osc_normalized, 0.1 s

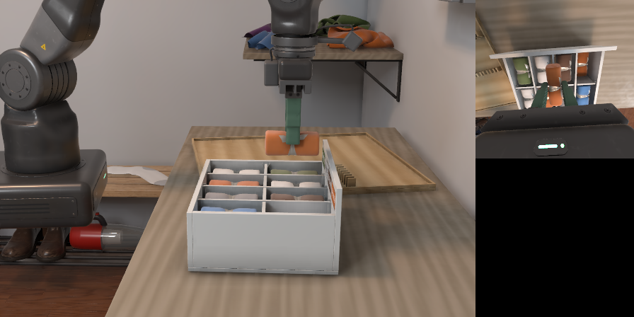R 518 -303 177, 0 1 -100, -11 -99 -1, 28. Base. Camera 363 -1267 419, 7 96 -28, 100 -7 0

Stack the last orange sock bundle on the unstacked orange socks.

[-0.005, -0.139, -0.001, -0.002, 0.004, -0.014, 0.73, 0.000, 0.000, 0.000]
